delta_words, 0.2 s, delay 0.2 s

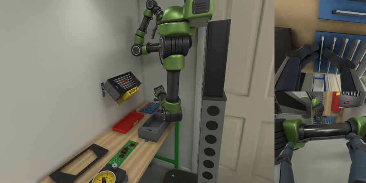R 194 -42 1222, 0 100 0, -92 0 40, 126, tips 0 -75 146, 12 74 147, -12 74 147. L 186 590 1179, 0 100 0, 50 0 86, 7, tips 0 13 146, 12 -11 146, -12 -11 146. Base. Camera 1471, -2 31 95, 100 7 0

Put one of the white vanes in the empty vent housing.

R right 0 L right 0 tipaway 0 close 7t500495500i500505500m500505500 B500500500
